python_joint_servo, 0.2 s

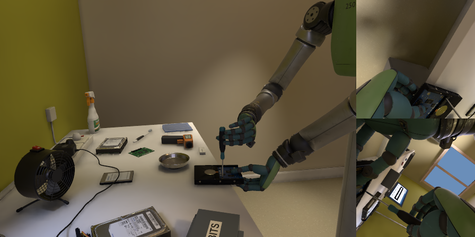R joints 17 27 -47 95 -76 3 20, 573 -10 139, 98 17 -9, -17 98 2, 13, tips 14 30 126, 21 58 124, 4 58 123, -12 66 122, -27 70 109. L joints 63 15 -126 87 -9 -52 -80, 527 -25 3, 84 -54 -6, -4 -18 98, 10, tips 16 -30 126, 22 -56 124, 4 -54 121, -12 -53 120, -28 -62 109. Camera 879 607 373, -25 -94 -24, -96 27 -4
right.servo_j([0.301, 0.463, -0.826, 1.656, -1.324, 0.056, 0.351])
right.gripper.move(0.013)
right.move_thumb(0.014, 0.030, 0.126)
right.move_index(0.021, 0.058, 0.124)
right.move_middle(0.004, 0.058, 0.123)
right.move_ring(-0.012, 0.066, 0.122)
right.move_little(-0.027, 0.070, 0.109)
left.servo_j([1.094, 0.257, -2.195, 1.527, -0.150, -0.900, -1.396])
left.gripper.move(0.010)
left.move_thumb(0.016, -0.030, 0.126)
left.move_index(0.022, -0.056, 0.124)
left.move_middle(0.004, -0.054, 0.121)
left.move_ring(-0.012, -0.053, 0.120)
left.move_little(-0.028, -0.062, 0.109)

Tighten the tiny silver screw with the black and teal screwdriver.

right.servo_j([0.253, 0.409, -0.649, 1.598, -1.258, 0.373, 0.218])
right.gripper.move(0.000)
right.move_thumb(0.017, 0.059, 0.115)
right.move_index(0.020, 0.046, 0.120)
right.move_middle(0.005, 0.047, 0.118)
right.move_ring(-0.012, 0.065, 0.122)
left.servo_j([1.093, 0.255, -2.196, 1.522, -0.147, -0.900, -1.397])
left.gripper.move(0.000)
left.move_thumb(0.015, -0.052, 0.119)
left.move_index(0.021, -0.046, 0.120)
left.move_middle(0.005, -0.050, 0.120)
left.move_little(-0.027, -0.063, 0.109)
